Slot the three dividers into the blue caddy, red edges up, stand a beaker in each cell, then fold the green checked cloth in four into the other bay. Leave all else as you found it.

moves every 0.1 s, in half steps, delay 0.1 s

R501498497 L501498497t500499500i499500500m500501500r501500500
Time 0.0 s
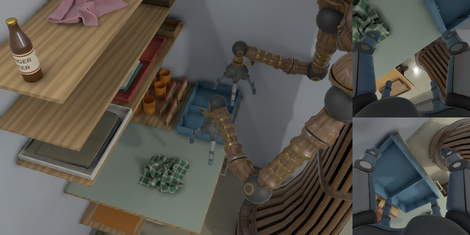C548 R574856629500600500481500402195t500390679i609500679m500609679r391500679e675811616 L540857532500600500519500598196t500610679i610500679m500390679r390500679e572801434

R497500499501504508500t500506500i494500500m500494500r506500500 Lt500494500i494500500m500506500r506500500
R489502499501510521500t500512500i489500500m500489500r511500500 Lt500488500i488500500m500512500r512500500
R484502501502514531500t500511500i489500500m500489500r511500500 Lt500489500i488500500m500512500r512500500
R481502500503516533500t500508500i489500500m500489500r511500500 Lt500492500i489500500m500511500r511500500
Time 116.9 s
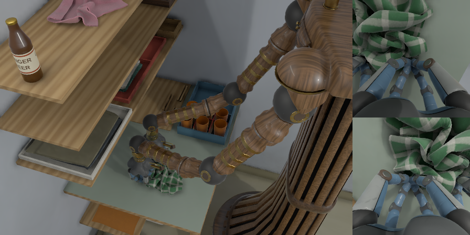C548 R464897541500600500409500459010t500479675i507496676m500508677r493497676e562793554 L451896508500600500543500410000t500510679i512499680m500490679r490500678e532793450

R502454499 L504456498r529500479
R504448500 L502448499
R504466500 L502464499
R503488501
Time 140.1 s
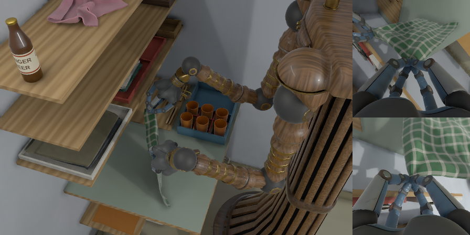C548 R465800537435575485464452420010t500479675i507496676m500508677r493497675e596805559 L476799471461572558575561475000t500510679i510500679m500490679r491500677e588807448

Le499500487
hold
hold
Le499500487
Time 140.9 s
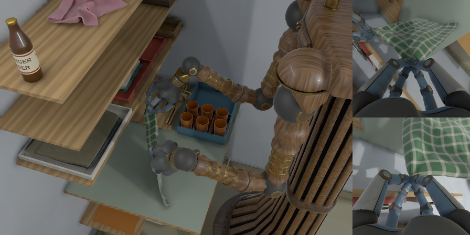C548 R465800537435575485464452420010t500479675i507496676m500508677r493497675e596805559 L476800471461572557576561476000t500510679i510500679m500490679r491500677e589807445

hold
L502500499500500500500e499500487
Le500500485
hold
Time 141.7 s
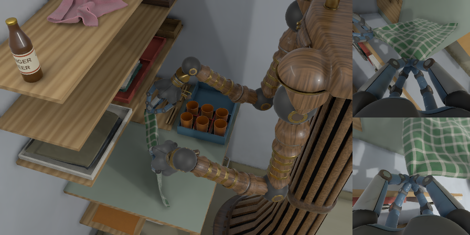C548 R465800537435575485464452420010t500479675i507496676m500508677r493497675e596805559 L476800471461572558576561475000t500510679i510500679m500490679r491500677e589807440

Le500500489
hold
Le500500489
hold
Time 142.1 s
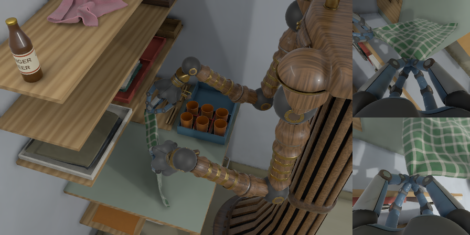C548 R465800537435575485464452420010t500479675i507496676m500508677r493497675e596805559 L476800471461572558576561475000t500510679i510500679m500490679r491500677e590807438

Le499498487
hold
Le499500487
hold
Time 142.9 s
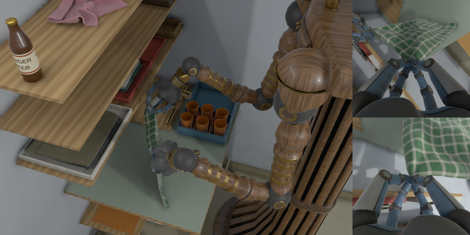C548 R465800537435575485464452420010t500479675i507496676m500508677r493497675e596805559 L476800471461572558576561475000t500510679i510500679m500490679r491500677e590807432

hold
Le499498483
Le501496476
Le501496476
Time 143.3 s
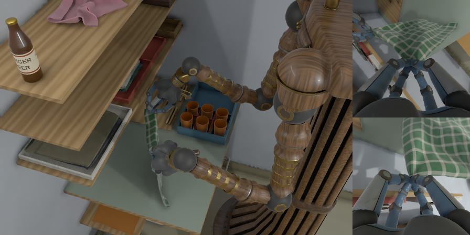C548 R465800537435575485464452420010t500479675i507496676m500508677r493497675e596805559 L476800471461572558576561476000t500510679i510500679m500490679r491500677e590806428

Le501496476
L504498500e500496474
Le499496472
R503498501 Le499494470
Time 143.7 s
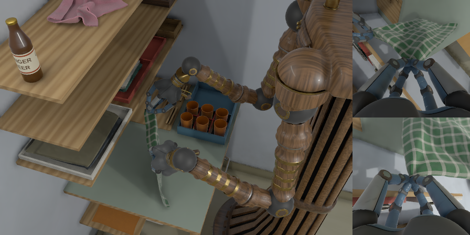C548 R465800537435575485464452420010t500479675i507496676m500508677r493497675e596805559 L476800470461572558576560475000t500510679i510500679m500490679r491500677e591805422

Le500492468
Le500490463
Le498490460
Le497488456
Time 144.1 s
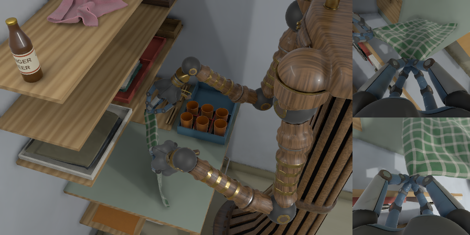C548 R465800537435575485464452420010t500479675i507496676m500508677r493497675e596805559 L476800470461572557576560475000t500510679i510500679m500490679r491500677e591803415

Le496486454
Le497482451
Le496480448
Le495478446
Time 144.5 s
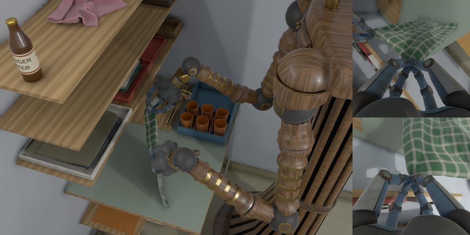C548 R465800537435575485464452420010t500479675i507496676m500508677r493497675e596805559 L476800470461572557576560475000t500510679i510500679m500490679r491500677e590800404

Le492476445
Le492474445
R514508503 L518508506e507468439
R533520506498502501500 L540520507e533470449
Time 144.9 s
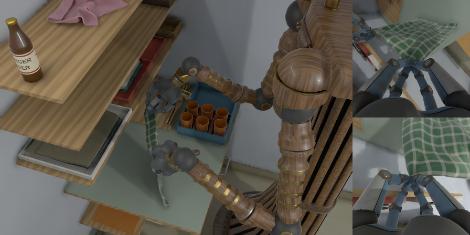C548 R465800537435575485464452420010t500479675i507496676m500508677r493497675e596805559 L476800470461572557576560475000t500510679i510500679m500490679r491500677e589795392

R554524510 L560522510e555476464
R573520513500500500500 L575518514500502500500
R575528514502500495500 L576528516497506493500
R568544513504502490500 L569542515492508486500
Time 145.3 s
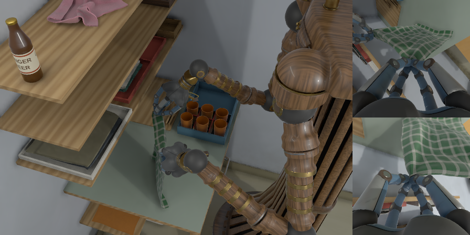C548 R475804539435575485464452420010t500479675i507496676m500508677r493497675e609807558 L487804472461572557576560475000t500510679i510500679m500490679r491500677e599789382

R559556512505502485500 L559554512488510481500
R555562512503502481500 L556562514487512479500
R557564513503502481500 L556564514486512478500e476494490
R561564511505500481500 L559562512484512476500e472498490
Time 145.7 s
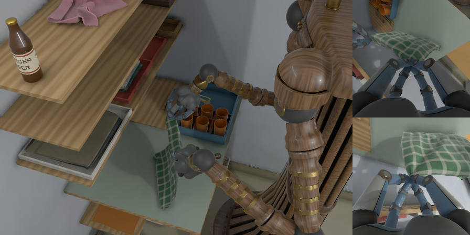C548 R489816541443581488458458419010t500479675i507496676m500508677r493497675e622807558 L502816475474580554580549466000t500510679i510500679m500490679r491500677e602786379

R561562511505500481500 L562560513484512476500e471502497
R561562511503502481500 L560560514484512478500
R561562511503502481500 L560562514485512478500
R559562512505502481500 L558562515484512478500
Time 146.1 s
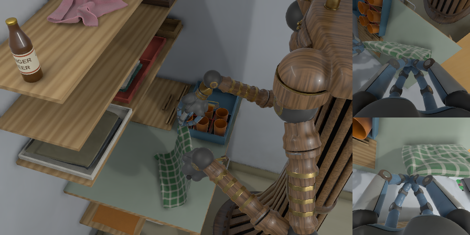C548 R501829543453588490453466419010t500479675i507496676m500508677r493497675e631806557 L513829477491588547583532455000t500510679i510500679m500490679r491500677e597786378

R557562511505502481500 L557564513486512478500
R558564510505502481500 L557564513486512476500e467512514
R552554511504502483500 L550554512485512480500
R542544508503502486500 L541542511489510485500
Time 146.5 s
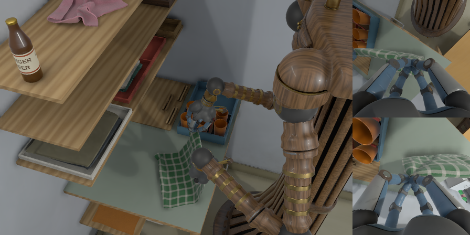C548 R514843546466594494448475419010t500479675i507496676m500508677r493497675e639805557 L526844479510592537583513445000t500510679i510500679m500490679r491500677e591788380

R526526506501500491500 L526524506494504490500
L512508504
hold
hold
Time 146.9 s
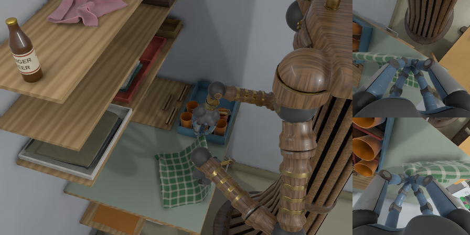C548 R522852547474596495445481418010t500479675i507496676m500508677r493497675e642804557 L534852481521593530580501440000t500510679i510500679m500490679r491500677e588790383

hold
hold
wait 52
R499478503489502505500 L496476500503500507500
R493456503477504507500 L489454500507498512500
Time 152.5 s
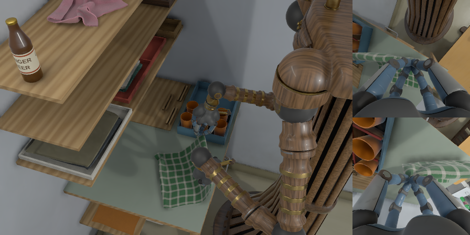C548 R522852547474597495445481418010t500479675i507496676m500508677r493497675e642804557 L534852481521593530580501440000t500510679i510500679m500490679r491500677e588790383

R489444505471506508500 L487442499511496515500
R489440505469506509500 L484440498513496516500e522480474
R490438506468506511500 L485440500513496516500
R489440505466504512500 L485440500513496516500
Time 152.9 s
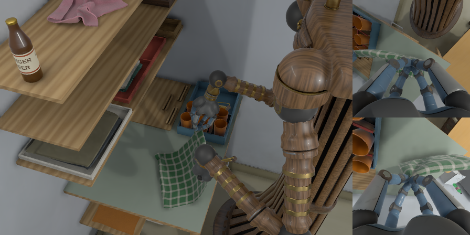C548 R519840547468592478444462426010t500479675i507496676m500508677r493497675e641804556 L530840481510592537581514443000t500510679i510500679m500490679r491500677e592786378

R489442505467504509500 L485438500513496516500
R487442505467506509500 L485440500513496516500
R489450505471504508500 L488450498511498515500e519486483
R493462503479502507500 L491462499509498511500e514488486
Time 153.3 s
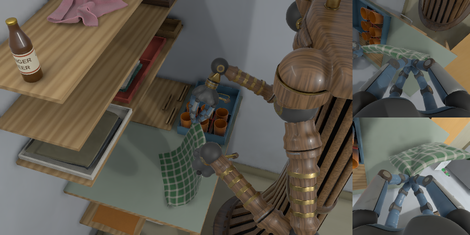C548 R516828547461583460444444439010t500479675i507496676m500508677r493497675e639805554 L526828481499589545580527447000t500510679i510500679m500490679r491500677e598783375

R498480501489502505500 L496478502e508494494
hold
hold
hold
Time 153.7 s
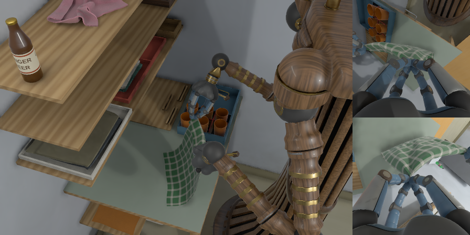C548 R514822547457575451446434448010t500479675i507496676m500508677r493497675e638805554 L524821481493587549579535449000t500510679i510500679m500490679r491500677e600782373

hold
hold
hold
hold
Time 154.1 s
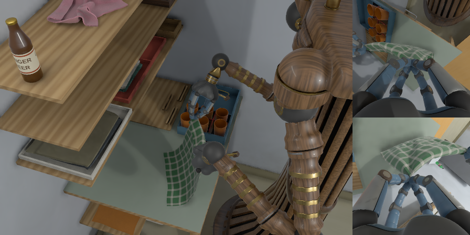C548 R514822547457575450446434448010t500479675i507496676m501508677r493497675e638805554 L524822481493587549579535449000t500510679i510500679m500490679r491500677e600782373

hold
hold
hold
hold
hold
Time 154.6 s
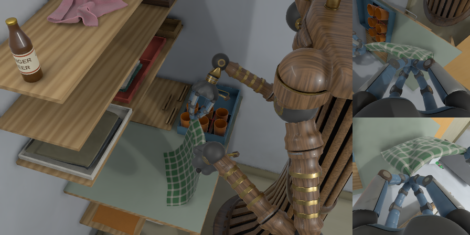C548 R514822547457575450446434448010t500479675i507496676m501508677r493497675e638805554 L524822481493587549579535449000t500510679i510500679m500490679r491500677e600782373

hold
R515524505507498495500 L510524504500504496500
R527550508513496490500 L520550507501508491500
R532564509518496486500 L525566509503510486500
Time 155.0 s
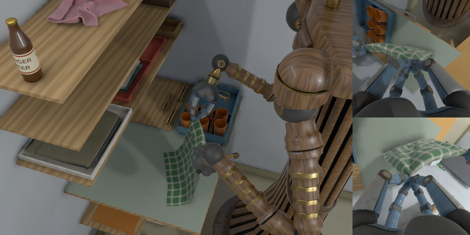C548 R516826548459578453444438445010t500479675i507496676m501508677r493497675e639805554 L525826481496587549579533448000t500510679i510500679m500490679r491500677e600782373

R534568510522496484500 L528572510502512484500
R536572509522496484500 L528572510502514484500e479504502
R534572510522496484500 L526572511502512484500e477506503
R526566506520496485500 L521568509498510490500e480510510
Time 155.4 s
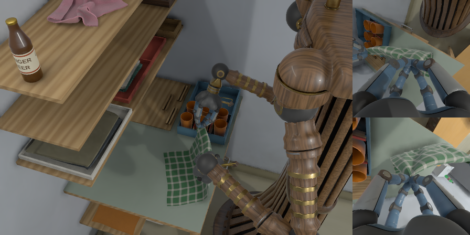C548 R524842550470588464440453435010t500479675i507496676m501508677r493497675e643804554 L532842483511585551577525441000t500510679i510500679m500490679r491500677e597783374

R516558506516496487500 L511560506494506496500e484512513
R494548502513498490500 L493546503486498508500e488512514
R475538497510498494500 L477536501479494517500e491512515
R466530497507498495500 L470530500475492523500
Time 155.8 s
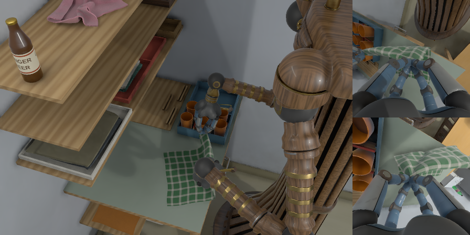C548 R525855551479594474438466429010t500479675i507496676m501508677r493497675e642804555 L532854484512589544576521438000t500510679i510500679m500490679r491500677e594785376

R464530497505500496500 L470530500474490526500
R466532497507500497500 L470530500474488526500
R465530495507498497500 L468530500475490523500
R462532496508498494500 L463532500477492518500
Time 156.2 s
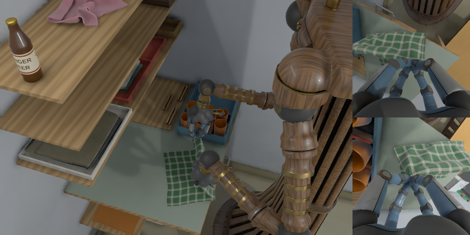C548 R517861550482596478438471427010t500479675i507496676m501508677r493497675e633806557 L524861483495596529576522439000t500510679i510500679m500490679r491500677e593788381

R457538496508500494500 L458536498479494513500
R450544495511500491500 L452542498481496506500e471528549
R443546493513500490500 L445546497483498496500e464532558
R439548493513498490500 L439550495485500491500e463534572
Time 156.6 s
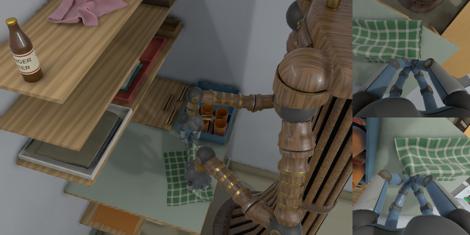C548 R506871549489598485437482424010t500479675i507496676m501508677r493497675e620807558 L513871482486598512577518439000t500510679i510500679m500490679r491500677e588794391

R440550492515498489500 L438552496486500488500e465534582
R440550492516500491500 L440550497488500486500e468532589
R448550494514500492500 L446550496488500488500
R466548497508498494500 L468550496491500493500
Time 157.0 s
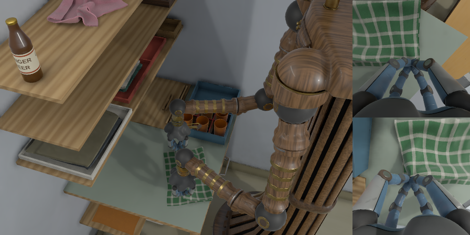C548 R492884548498600496437496423010t500479675i507496676m501508677r493497675e600806559 L499883481497600503578504437000t500510679i510500679m500490679r490500677e580802408

R487546499506500498500 L488548498495500498500
R502542499 L499542498
R505534502 L504534498
R503520503 L504520498
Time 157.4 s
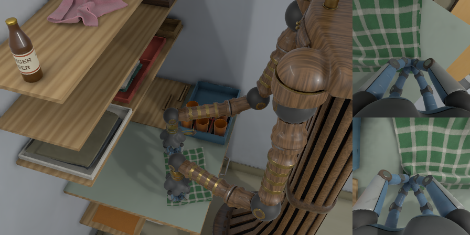C548 R489894547501600500437501422010t500479675i507496676m501508677r493497675e591804559 L496894480500600500578500437000t500510679i510500679m500490679r490500677e578804419

hold
hold
L502498499
hold
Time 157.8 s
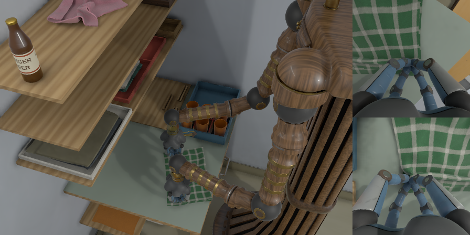C548 R489896548500600500437500422010t500479675i507496676m501508677r493497675e591804559 L496896480499600500578500437000t500510679i510500679m500490679r490500677e578804419

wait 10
Rt500511494i479504484m499475482r520503485 Lt500482487i473500480m500527480r525500482
Rt500502498i497504494m499494492r503503495 L503500501t500498495i493500492m500507492r506500493
Rt500492503i518504502m499516500r482503502 Lt500514499i518500501m500485499r484500501
Rt500488504i525503504m499518501r479503503 Lt500520501i525499502m499478501r476500502
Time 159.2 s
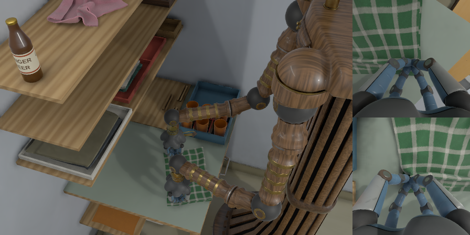C548 R489896548500600500437500422010t500479675i507496676m501509678r493497675e591804559 L496895480499600500578501437000t500510679i510500679m500490678r490500677e578804419

Rt500488504i525503505m500521503r475502505 Li521499502m499478503
Rt500495501i513501502r485500503 Lt500511501r488500502
Rt500499500r493500501 Li503500500m500495501
hold
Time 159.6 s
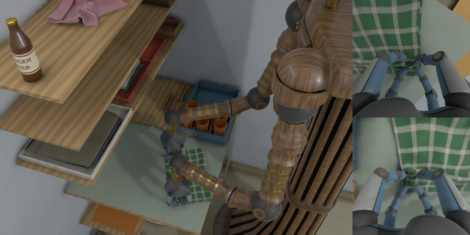C548 R489896548500600500437500422044t500467679i532500679m500530678r469500678e591804559 L496896480499600500578500437042t500530679i532500679m500469679r468500679e578804419

hold
R502500499 L502500499
hold
hold
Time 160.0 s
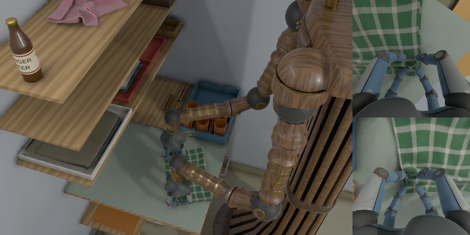C548 R489896548500600500437500422046t500467679i533500678m500533679r467500678e591804559 L496896480499600500578500437045t500532679i533500679m500467679r468500679e578804419

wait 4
R501492502 L503482501
R503480501 L501456502e496498491
R503470501 L500446506500494500500
R503464501 L498454516499480498500
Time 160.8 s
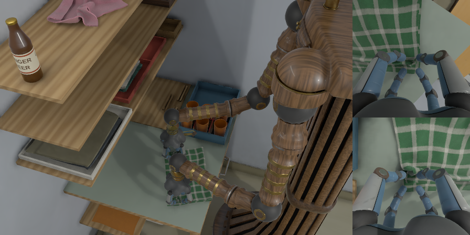C548 R489895548500600500437500422046t500467679i533500678m500533679r467500678e591804559 L496893480499600500578501437045t500532679i533500679m500467679r468500679e578804417

R509460501 L495470524498470496500
R522462500 L492486527497466497500
R533474497 L493496529497466497500
R546488496 L493498529497466497500
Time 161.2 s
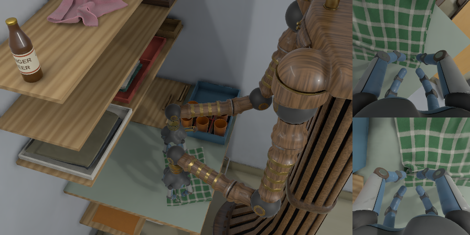C548 R491886547500600500437500422046t500467679i533500678m500533679r467500678e595805559 L495885484501600499589499454045t500532679i533500679m500467679r468500679e579806425

R554496495 L492500527497466497500
R556498494 L492500527497466499500
R553498493 L494500526497466499500
R553500493 L494500526497464499500
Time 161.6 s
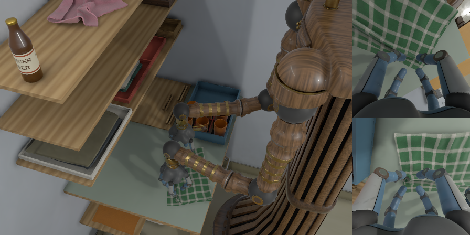C548 R502884546500600500437500422046t500467679i533500678m500533679r467500678e605807558 L492885490504600498598496479045t500532679i533500679m500467679r468500679e578807437

R553500491500500500500 L492500527497464499500
R554500489 L492500527497466499500
R551500481501500502500 L494500526498466496500
R545500473500500504500 L492500527498466496500
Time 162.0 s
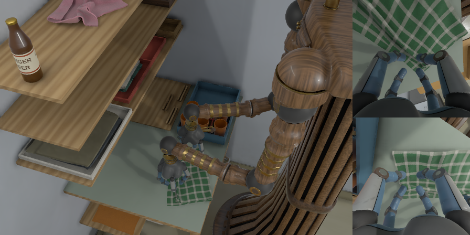C548 R513884544500600500437500422046t500467679i533500678m500533679r467500678e617807558 L491885496506600498600494506045t500532679i533500679m500467679r468500679e577807447

R539502464500500504500 L492500527497466499500
R534504456500500504500 L494500526497466499500
R526504453499500507500 L493498525497466499500e494492548
R521504452499500509500 L491498525497466499500
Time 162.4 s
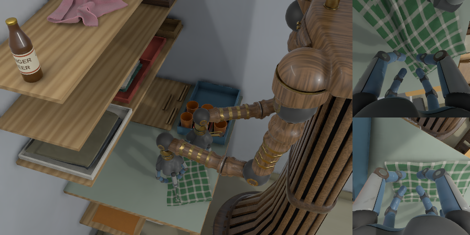C548 R522884537496600500437497423046t500467679i533500678m500533679r467500678e626807557 L489886502510600498594491533045t500532679i533500679m500467679r468500679e575806457

R521504452499500509500 L493500529499466498500
R521504452499500507500 L493500525499466498500
R518502456499500507500 L493500525497466499500
R517502463498500505500 L492500527497466499500
